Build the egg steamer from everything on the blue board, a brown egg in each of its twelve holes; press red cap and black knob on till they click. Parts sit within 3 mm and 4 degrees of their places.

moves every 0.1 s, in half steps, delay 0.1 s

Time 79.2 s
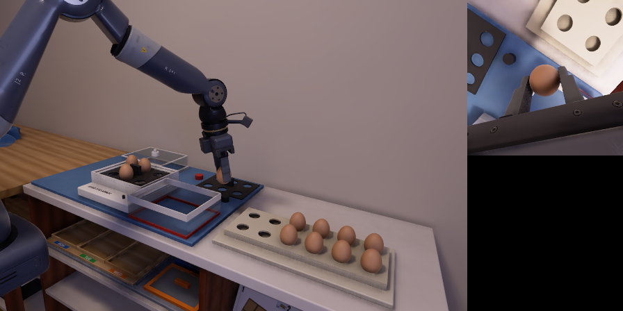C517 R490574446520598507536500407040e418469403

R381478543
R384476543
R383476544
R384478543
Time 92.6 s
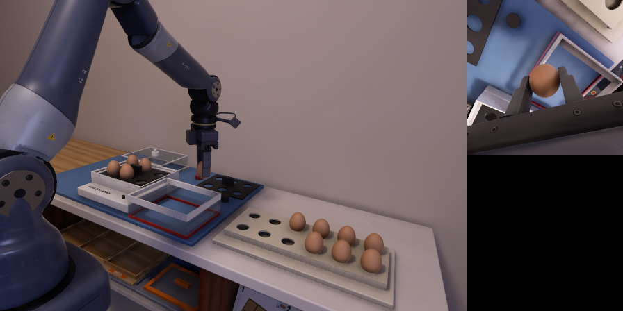C517 R476574453500600500536500407040e440468394

R403488573
R404490571
R407496571
R416506564
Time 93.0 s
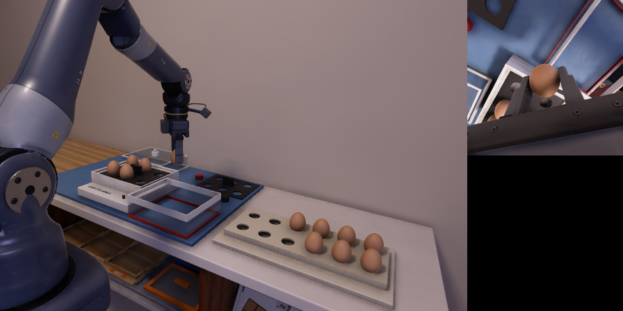C517 R457572467500600500536499407040e434469400

R429516553
R455522534
R479522516
R494514503
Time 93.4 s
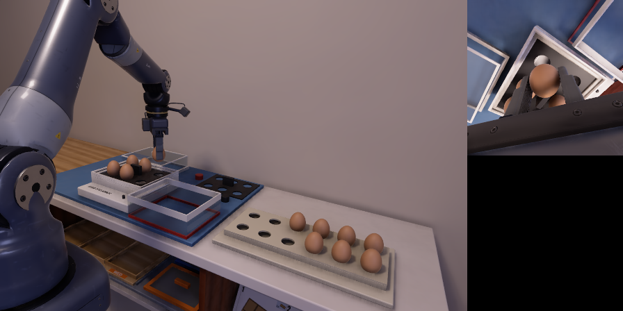C517 R441575479500600500536499407040e428475408

hold
hold
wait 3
R502498497
R503498495
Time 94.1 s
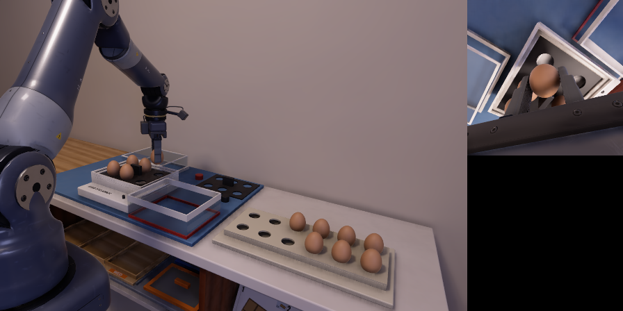C517 R441577479500600500536500407040e428475409

hold
R502498497
hold
hold
R501514498
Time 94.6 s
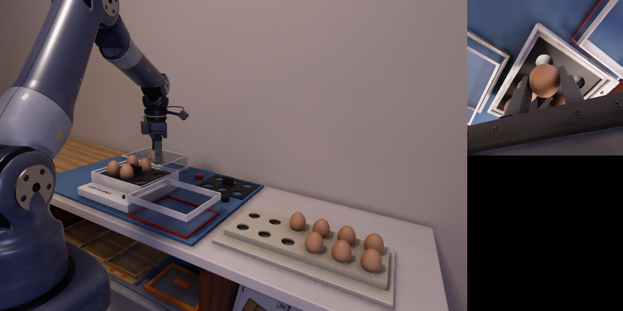C517 R441577479500600500536500407040e428475408

R503530499
R503540499
R501542498
R499536497
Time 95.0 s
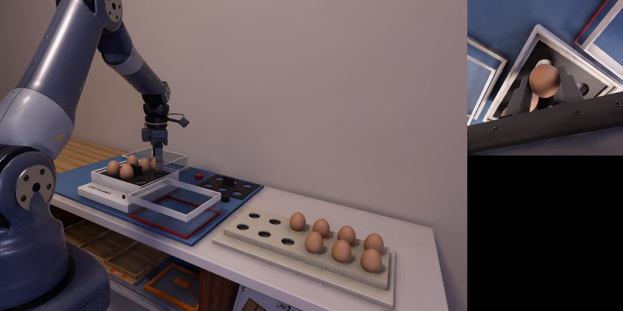C517 R442584479500600500536500407040e429477411

R499522497
R499508497
R501504498500500500510
R501504498500500500509
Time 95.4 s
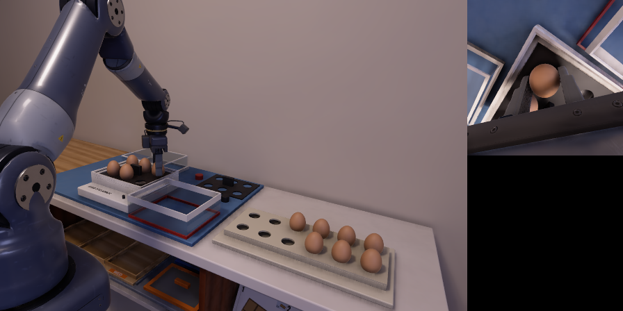C517 R442588479500600500536500407045e429479413

R501500498
hold
hold
hold
R499486497
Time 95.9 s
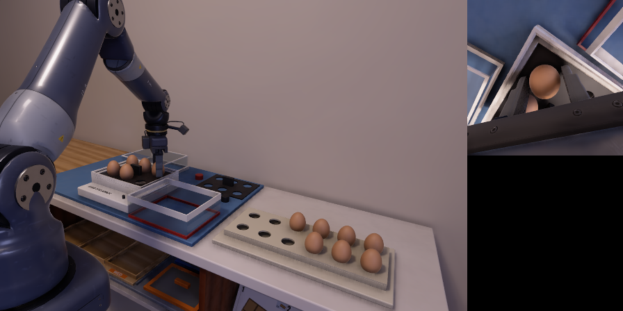C517 R442588479500600500536500407049e429479413

R499470497
R502444497
R509426493500500500507
R542428476
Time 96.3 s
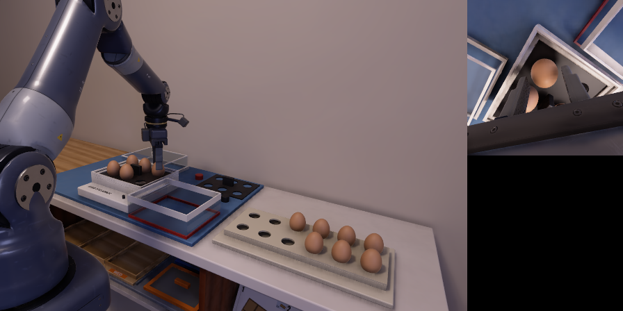C517 R442580479500600500536500407049e429477411

R577444457501500498500
R599468442502500497500
R606488439500500496500
R608504439501500494500
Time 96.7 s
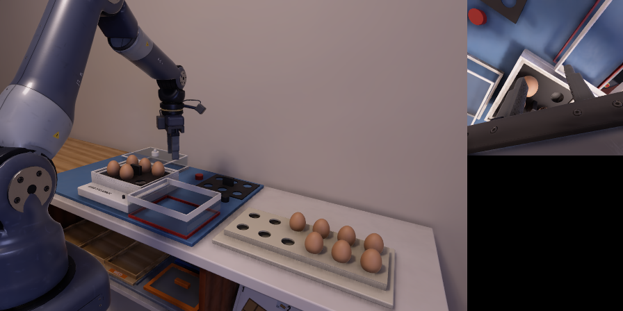C517 R459570470502600501536501407056e433470401

R608510439502500492500
R609510437502500492500
R611510438502500492500
R607510440502500492500
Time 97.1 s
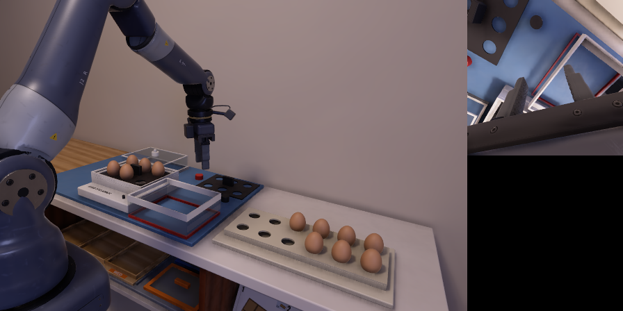C517 R482572457506600503536500407056e441469395

R608512439502500492500
R608512439502500492500
R608510439502500492500
R608510439502500492500
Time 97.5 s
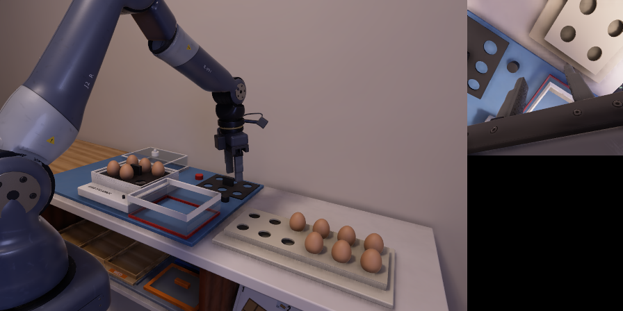C517 R506575445512599505537500407056e451470390

R607512440502500492500
R606512439502500492500
R606514439502500492500
R595518445501502494500
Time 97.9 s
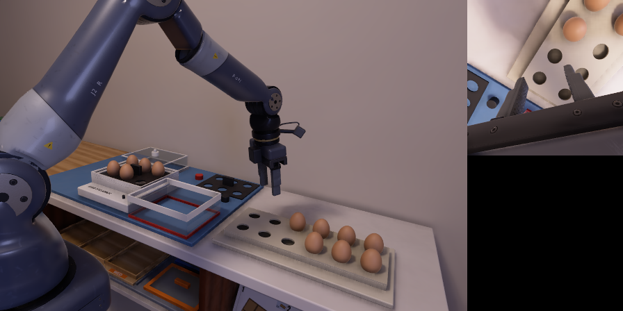C517 R529578432516598507537500407056e461474386

R581520453500502496500
R553520469
R526518483501500498500
R510510492
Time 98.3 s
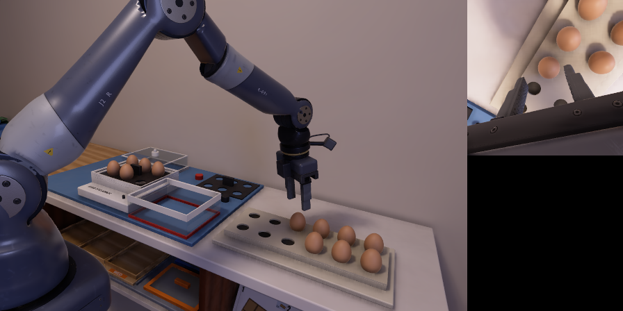C517 R545583423519598508536500407056e472480383

hold
hold
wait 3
R497498501
hold
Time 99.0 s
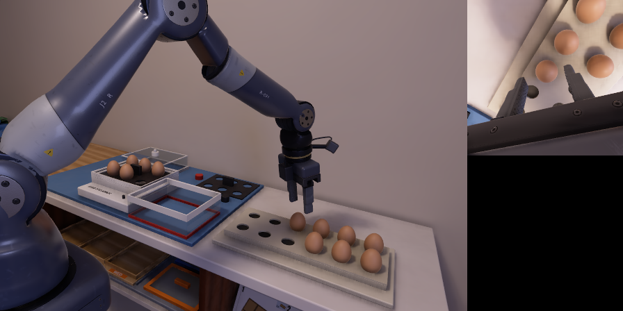C517 R545583423519598508536500407056e472480383

R497500501
hold
hold
R497514498
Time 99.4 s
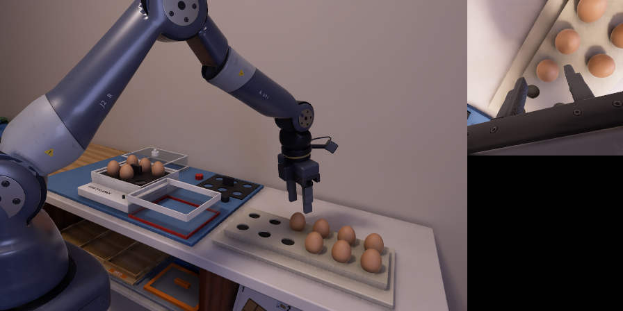C517 R545583423519598508536500407056e472480384

R495532497
R497548498500498500500
R499554497
R499544497
